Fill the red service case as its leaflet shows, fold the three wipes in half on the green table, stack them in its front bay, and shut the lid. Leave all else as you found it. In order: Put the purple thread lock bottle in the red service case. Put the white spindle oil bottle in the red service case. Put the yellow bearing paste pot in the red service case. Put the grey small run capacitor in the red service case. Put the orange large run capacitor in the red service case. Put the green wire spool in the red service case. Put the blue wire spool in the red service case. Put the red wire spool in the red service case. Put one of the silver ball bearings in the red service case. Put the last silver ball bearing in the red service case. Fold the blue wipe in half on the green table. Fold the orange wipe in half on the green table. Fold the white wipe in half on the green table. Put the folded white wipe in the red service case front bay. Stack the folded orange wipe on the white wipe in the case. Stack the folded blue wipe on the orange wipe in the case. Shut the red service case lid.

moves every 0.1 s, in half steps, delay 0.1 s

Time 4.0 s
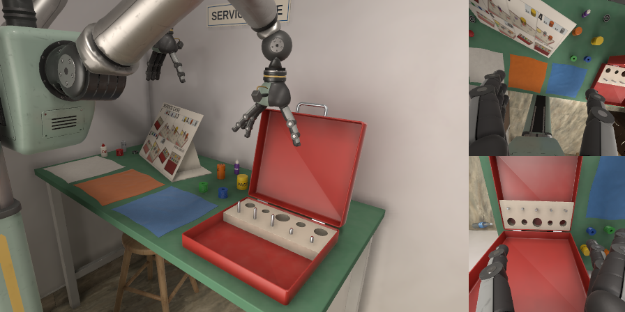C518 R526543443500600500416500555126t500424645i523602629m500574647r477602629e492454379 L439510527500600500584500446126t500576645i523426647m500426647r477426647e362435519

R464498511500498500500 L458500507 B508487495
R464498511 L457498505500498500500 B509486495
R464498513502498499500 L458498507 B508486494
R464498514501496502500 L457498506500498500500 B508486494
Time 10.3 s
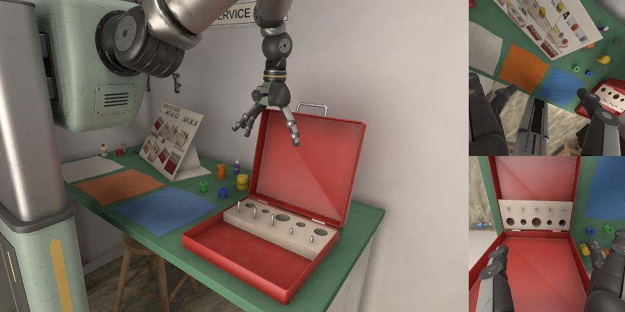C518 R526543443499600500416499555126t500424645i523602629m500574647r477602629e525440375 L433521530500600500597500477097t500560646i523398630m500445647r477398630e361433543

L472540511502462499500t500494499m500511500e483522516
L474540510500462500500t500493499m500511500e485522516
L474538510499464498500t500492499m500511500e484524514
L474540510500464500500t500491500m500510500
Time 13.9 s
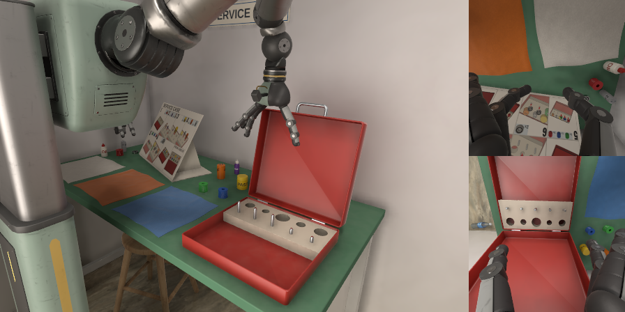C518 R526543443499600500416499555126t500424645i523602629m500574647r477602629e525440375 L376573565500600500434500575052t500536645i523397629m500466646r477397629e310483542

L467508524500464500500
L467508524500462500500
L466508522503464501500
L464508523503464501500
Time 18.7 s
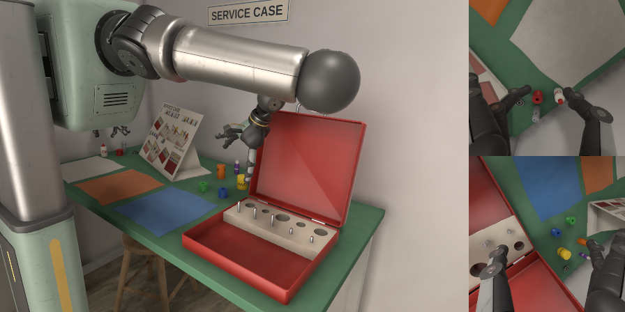C518 R501568462462587531454453575126t500424645i523602629m500574647r477602629e536503367 L352580583499600500400499497052t500536645i523397629m500466646r477397629e302490535

R435506545497480499500e525516592
R442504537496480495500e520506592
R446506531496478491500e517496595
R454508525495478489500e514486593
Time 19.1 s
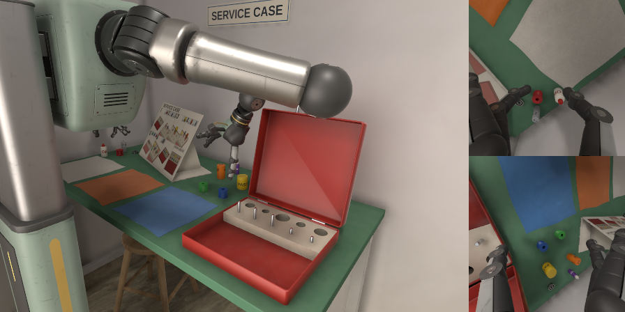C518 R486570473458588522442455568126t500424645i523602629m500574647r477602629e542506392 L352580583499600500400499497052t500536645i523397629m500466646r477397629e302490535

R464506518493480485500e510478588
R473506513494480483500e504470586
R482506508493482481500e503460578
R494506505493484481500e498456573
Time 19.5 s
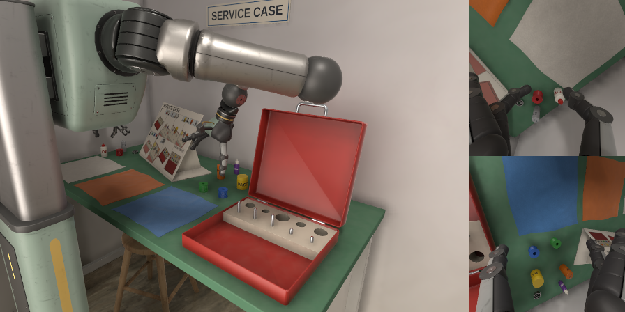C518 R479572478467593512427466559126t500424645i523602629m500574647r477602629e543500411 L352580583499600500400499497052t500536645i523397629m500466646r477397629e302490534

R502504504495484480500e494460564
R507504501494486478500e492460559
R510504498494488478500e489456558
R514502498495490480500e489456549
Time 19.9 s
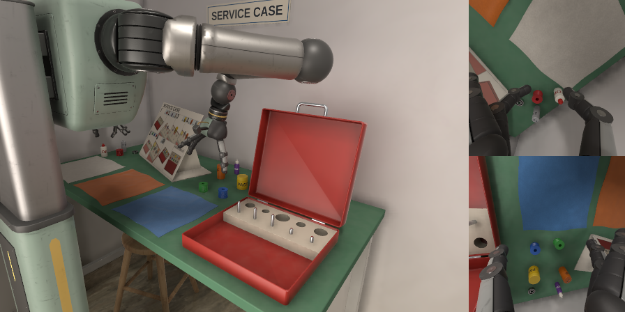C518 R479573478479598505417479553126t500424645i523602629m500574647r477602629e542493421 L352580583499600500400499497052t500536645i523397629m500466646r477397629e302490534

R517500499496492482500e492462539
R519500498497494484500e490470531
R517498499498494486500e488472527 Le501500502
R514496498499496487500e489476525
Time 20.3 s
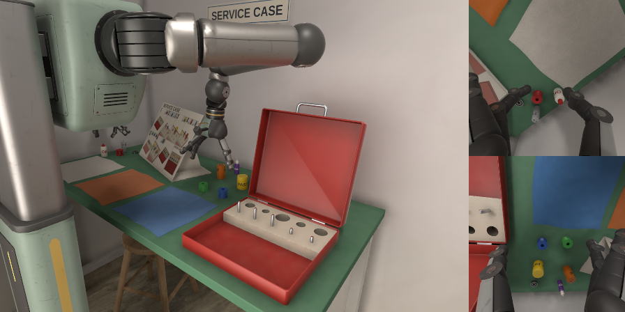C518 R484574478494600501412494547126t500424645i523602629m500574647r477602629e539483431 L352580583499600500400499497052t500536645i523397629m500466646r477397629e301490534

R512498497498496492500e492480517
R507500497500498496500
R504498498501500497500
hold
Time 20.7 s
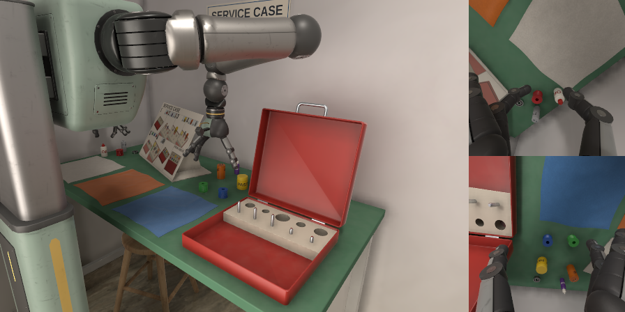C518 R486574479500600500411500545126t500424645i523602629m500574647r477602629e538480433 L352580583499600500400499497052t500536645i523397629m500466646r477397629e302490534

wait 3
R500498496
hold
R500498496
hold
hold
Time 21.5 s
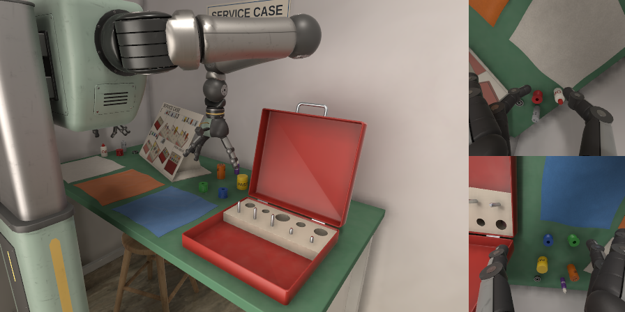C518 R486574478500600500411500545126t500424645i523602629m500574647r477602629e538480433 L352580583499600500400499497052t500536645i523397629m500466646r477397629e302490534

R504500509t500502500m500499500e495486509
R509500524t500505500m500495500e489472518
R516500545t500508500m500492500e479460532
R523502560t500510500m500490500e477470537
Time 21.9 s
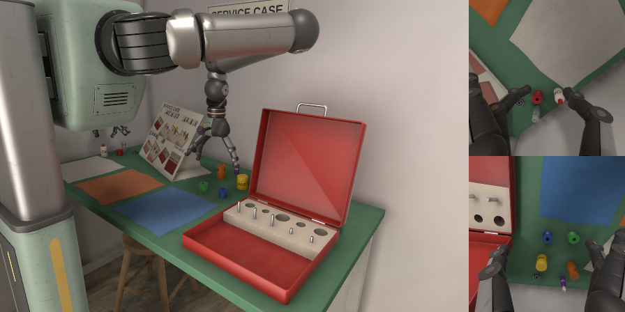C518 R487574482500600500411500545124t500428645i523602629m500570647r477602629e537477435 L352580583499600500400499497052t500536645i523397629m500466646r477397629e302490534

R525502570t500510500m500490500e478486539
R526504572t500509500m500490500e482502537
R527502573t500507499m500489499
R524504571t500506499m500489499
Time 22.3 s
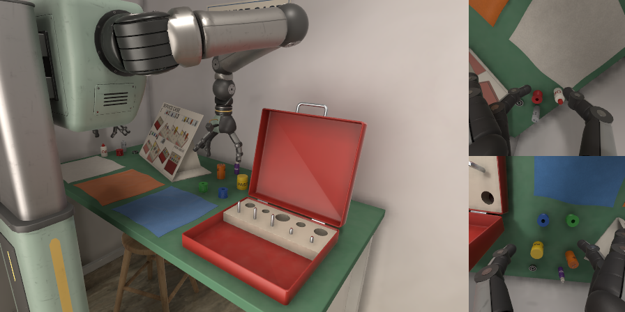C518 R493575498500600500411500545100t500439646i523602629m500557647r477602629e533473443 L352580583499600500400499497052t500536645i523397629m500466646r477397629e302490534

R523506573t500506500m500489500
R521510574t500507500m500490500
R520512572t500508500m500489500
R519514570t500509500m500489500
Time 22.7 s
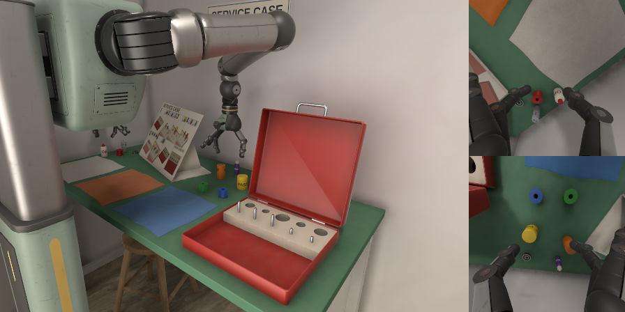C518 R498577515499600499411500545081t500446645i523602629m500544646r477602629e527475453 L352580583499600500400499497052t500536645i523397629m500466646r477397629e302490534

R517516571t500509499m500488500
R517516571t500509500m500495500
R517512571t500509500m500495500e444512554
R515512566t500509500m500496500e439514554
